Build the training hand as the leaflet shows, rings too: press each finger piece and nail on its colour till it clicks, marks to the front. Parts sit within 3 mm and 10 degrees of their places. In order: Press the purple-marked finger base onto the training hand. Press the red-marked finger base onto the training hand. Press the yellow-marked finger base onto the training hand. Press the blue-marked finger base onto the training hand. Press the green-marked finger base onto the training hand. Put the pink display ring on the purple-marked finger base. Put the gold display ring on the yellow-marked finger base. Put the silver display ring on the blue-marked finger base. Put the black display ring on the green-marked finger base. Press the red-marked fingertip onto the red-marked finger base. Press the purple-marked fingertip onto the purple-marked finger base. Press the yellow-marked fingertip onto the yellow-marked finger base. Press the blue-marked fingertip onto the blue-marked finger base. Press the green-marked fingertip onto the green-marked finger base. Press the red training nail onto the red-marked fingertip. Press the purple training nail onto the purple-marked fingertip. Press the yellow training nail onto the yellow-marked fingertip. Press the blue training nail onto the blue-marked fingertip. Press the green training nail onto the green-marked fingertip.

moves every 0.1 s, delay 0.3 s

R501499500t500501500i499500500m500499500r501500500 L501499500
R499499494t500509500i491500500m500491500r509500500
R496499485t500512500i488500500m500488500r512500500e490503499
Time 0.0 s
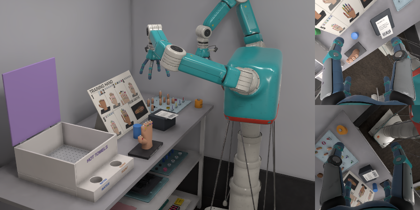C521 R566657795501600499469500405126t500427623i572500623m500572623r428500623e617557821 L500645733500600499531500595126t500573623i573500623m500427623r427500623e521606665

R493499476t500511500i489500500m500489500r511500500e484506499
R491499469t500508499i490500499m500490499r510500499e480505493
R490499466t500506500i490500500m500490500r510500500e480503484
R491499468t500505500i489500500m500489500r511500500 L501498499
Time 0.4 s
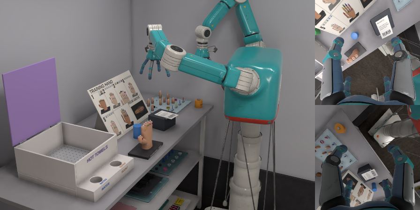C521 R565657792501600500469500405116t500435624i565500624m500565624r435500624e615558820 L500645733500600499531500595126t500573623i573500623m500427623r427500623e521607665

R493499474t500506500i488500500m500488500r512500500
R496498483t500507500i489500500m500489500r511500500
R498498491t500508500i489500500m500489500r511500500
R500499496t500508500i488500500m500488500r512500500
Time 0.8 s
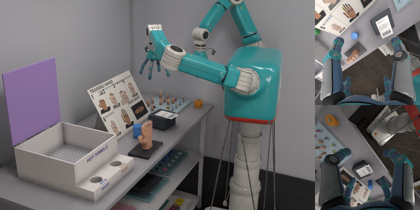C521 R561657779501600500469500405095t500444623i553500623m500553623r447500623e607559814 L500645733501600499531500595126t500573623i573500623m500427623r427500623e521607665

Rt500508500i488500500m500488500r512500500
Rt500508500i488500500m500488500r512500500
Rt500511500i487500500m500487500r513500500
Rt500512500i487500500m500487500r513500500
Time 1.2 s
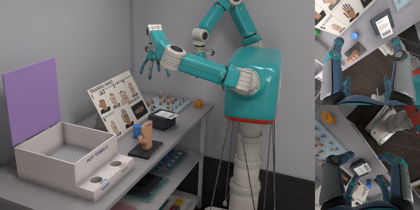C521 R559657774501600500469500405074t500453623i540500623m500540623r460500623e604560810 L500645733500600499531500595126t500573623i573500623m500427623r427500623e521606665

R501498500t500512500i494500500m500494500r506500500
R501497500t500513500i494500500m500494500r506500500
Rt500508500i497500499m500497499r503500499
R501498500t500504498i489500496m500489496r511500496
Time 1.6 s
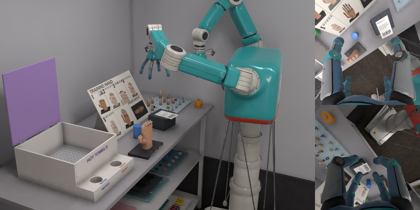C521 R559657774501600500469500405045t500466623i525500624m500525624r475500624e604560810 L500645733500600499531500595126t500573623i573500623m500427623r427500623e521606665

Rt500504500i498500500m500498500r502500500
Rt500506498i493500497m500493497r507500497
Rt500511496i488500494m500488494r512500494 B499500498
Rt500501500i500500499m500500499r500500499 B491500488
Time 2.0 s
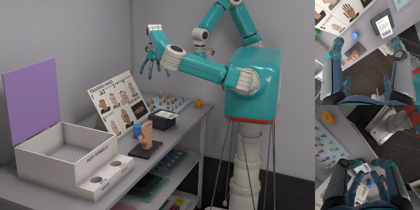C521 R560656774501600500469500405028t500476623i518500622m500518622r482500622e605559811 L500645733501600499531500595126t500573623i573500623m500427623r427500623e521606665

Rt500498502i506500503m500506503r494500503 B478501470
Rt500496503 B467501455
R506497499 L506496500 B463499450
B467498450
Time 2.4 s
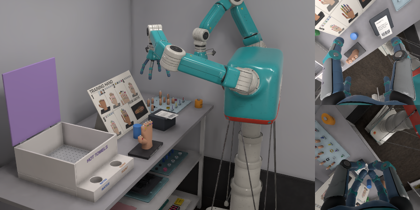C521 R562657775501600499467500406015t500483621i512500619m500512619r488500619e607559810 L502645735501600499533500594126t500573623i573500623m500427623r427500623e522606666

B476497455
Ri501500500m500501500r499500500
B497497489
R498499499 L498500498 B499496506
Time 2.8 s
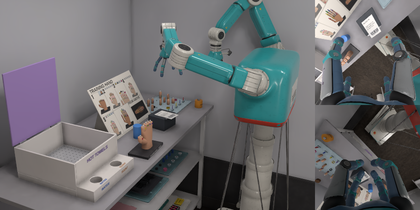C521 R583656775500600500457500410026t500480623i519500623m500519623r481500623e629559806 L518644743500600500543500590126t500573623i573500623m500427623r427500623e529606672

B500496518
B500497530
R501499499 L501498498 B500497540
B500499546
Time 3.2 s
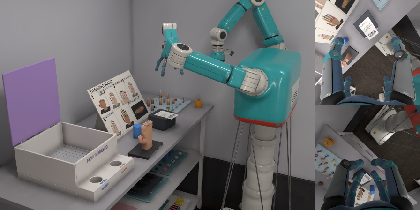C521 R584656776501600499455500411027t500480623i520500623m500520623r480500623e635559805 L519645745501600499545500589126t500573623i573500623m500427623r427500623e529607675

B500500552
R500499499 B501501557
B501503562
L500499499 B501505567
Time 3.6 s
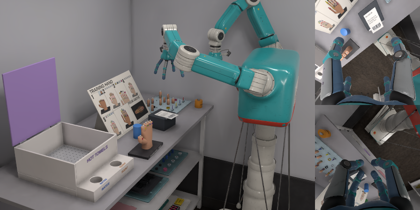C521 R579657770501600500465500406027t500480623i520500623m500520623r480500623e627559805 L518645731500600499534500594126t500573623i573500623m500427623r427500623e535607664

B501507572
B501510574
B501512576
B500514578
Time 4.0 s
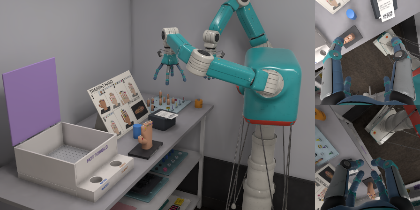C521 R572656758501600500484500401027t500480623i520500623m500520623r480500623e613559802 L519645709501600500516500599126t500573623i573500623m500427623r427500623e548607647

L501498499 B501517579
B502520581
R500499499 B503523580
B504525573
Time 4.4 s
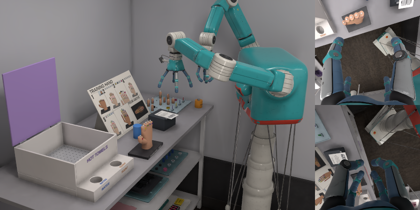C521 R565657743501600500507500400027t500480623i520500623m500520623r480500623e595560795 L526645683501600500493500600126t500573623i573500623m500427623r427500623e568607629

B504527569
L500499501 B503530561
B503533557
B502535557
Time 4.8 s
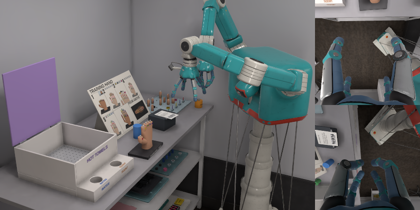C521 R562657723501600500534500406027t500480623i520500623m500520623r480500623e577560782 L540645655501600500466500594126t500573623i573500623m500427623r427500623e595607615

B501538551
B501540546
B501542540
B501544527
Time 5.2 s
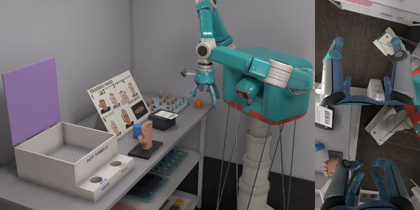C521 R562657710501600500550500413027t500480623i520500623m500520623r480500623e564560768 L553645638501600500450500586126t500573623i573500623m500427623r427500623e617607609

L499499500 B500546520
B499547515
B499548512
B498549510
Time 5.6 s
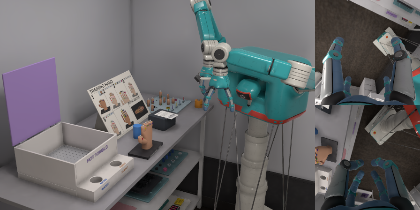C521 R563657697501600500564500423027t500480623i520500623m500520623r480500623e557560756 L567645625501600500436500576126t500573623i573500623m500427623r427500623e634607607

hold
hold
hold
hold
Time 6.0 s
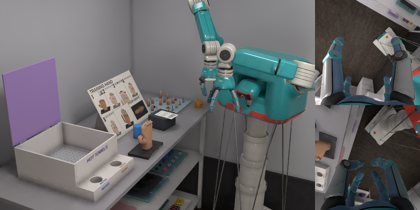C521 R564656694501600500567500426027t500480623i520500623m500520623r480500623e554559751 L570645622501600500433500574126t500573623i573500623m500427623r427500623e639606607

hold
hold
hold
hold
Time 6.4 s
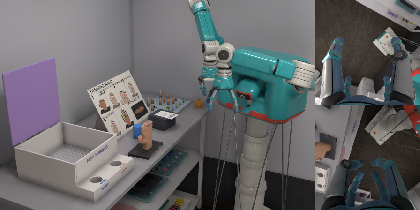C521 R564656695501600500567500426027t500480623i520500623m500520623r480500623e554559752 L569645623501600500433500574126t500573623i573500623m500427623r427500623e638606607

hold
B500500503
B498500512
B494500532
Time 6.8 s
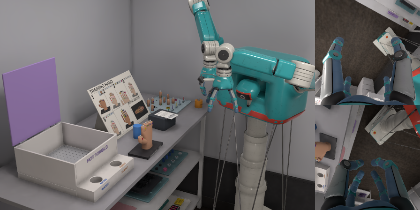C521 R563657694501600500567500426027t500480623i520500623m500520623r480500623e554560752 L569645623501600500433500574126t500573623i573500623m500427623r427500623e638607607

B491501546
L505497502 B490502558
R501499500 B489504566
L500500499 B488505575
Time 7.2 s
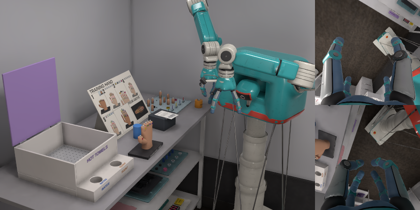C521 R565657692501600501570500429027t500480623i520500623m500520623r480500623e553560750 L573645620501600500430501571126t500573623i573500623m500427623r427500623e642607608

R501499499 L501499498 B488507581
B489509582
B489511578
L500499500 B490514570
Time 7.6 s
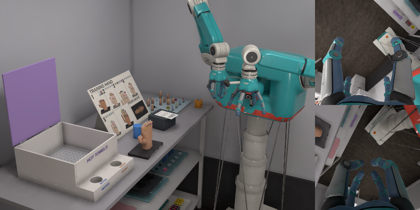C521 R574657684501600501581500442027t500480623i520500623m500520623r480500623e553560740 L596645615501600500418500558126t500573623i573500623m500427623r427500623e663607614

B491516561
B493518548
L499499501 B495520532
L498499500
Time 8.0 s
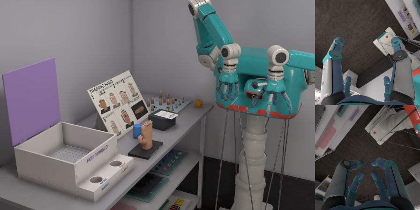C521 R585657677501600501591500458027t500480623i520500623m500520623r480500623e553560728 L619645614501600500409500542126t500573623i573500623m500427623r427500623e686607626

hold
hold
hold
hold
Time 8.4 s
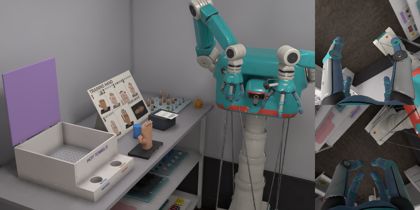C521 R589657675500600501593500464027t500480623i520500623m500520623r480500623e554560722 L626645614500600501407500536126t500573623i573500623m500427623r427500623e695607632

R499499500
hold
hold
hold
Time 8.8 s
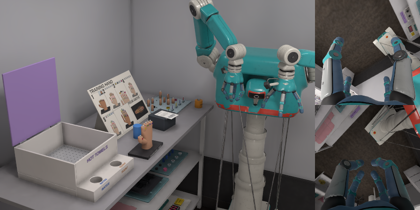C521 R589657676501600501594500465027t500480623i520500623m500520623r480500623e554560723 L627645615501600500406500535126t500573623i573500623m500427623r427500623e696607633

hold
R500493505502495498500 B500500500
R499485511505489497500
R495474515505484495500
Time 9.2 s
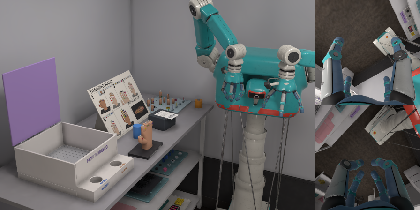C521 R589656676500600501594500465027t500480623i520500623m500520623r480500623e554559723 L627645615501600500406500535126t500573623i573500623m500427623r427500623e696607633

R489463513504481493500 L499498502
R481451512503477492500e450512521 L497499500
R476442515500476491500
R476440522498476491500
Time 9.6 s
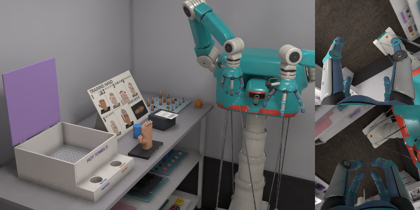C521 R588648680506600507598495483027t500480623i520500623m500520623r480500623e547560725 L628645615500600500406500534126t500573623i573500623m500427623r427500623e697607634

R481440531497475492500
R489444539496474493500 L502498502
R495450545495473494500e478513528
R499455551495473495500e481513524 L501499500
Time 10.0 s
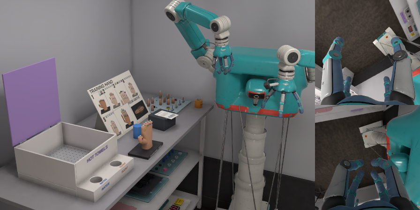C521 R578624688516598510597482519027t500480623i520500623m500520623r480500623e527565737 L627645615501600501406500535126t500573623i573500623m500427623r427500623e696606633

R503462556495473496500e485511521
R507469560495472498500e490509519
R507475562495472499500e492508517 L502499501
R507481564495472500500e493508514
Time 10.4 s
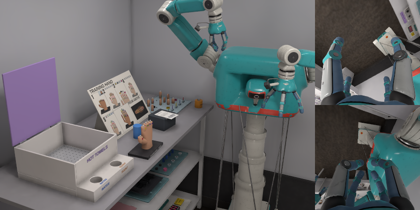C521 R575603708521597509579477556027t500480623i520500623m500520623r480500623e517570751 L627645615501600501406500535126t500573623i573500623m500427623r427500623e696606633

R506487566495472501500e494507511
R503494566495472502500e495506512
R501500566495472503500e496506511
R497506567494472505500e496506509
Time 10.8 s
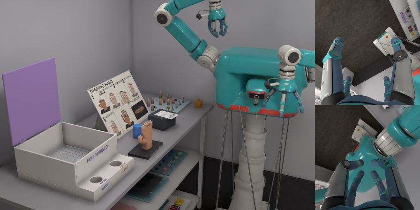C521 R578593735519598509548483586027t500480623i520500623m500520623r480500623e512574759 L627645615501600500406500535126t500573623i573500623m500427623r427500623e696607633

R494511568494472505500e496506508
R490517566495473505500e496506508
R487522562496474506500e496505503
R482527559496474506500e498503497 L500499501
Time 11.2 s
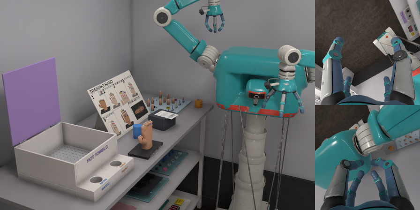C521 R576594764510599505509495599027t500480623i520500623m500520623r480500623e510577764 L627645615501600501406500535126t500573623i573500623m500427623r427500623e696607633

R478532557495475506500e500499491
R474536554495475506500e504492485
R472539551497476505500e507490488
R468542547498477504500e502498500
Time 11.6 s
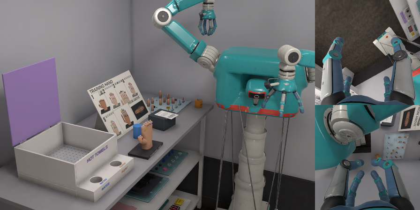C521 R569604790501600497470503595027t500480623i520500623m500520623r480500623e508580766 L627645615501600500406500535126t500573623i573500623m500427623r427500623e696607633

R465545545498477504500
R464546541498477503500
R464546536499478502500
R463548533500478502500e494512514
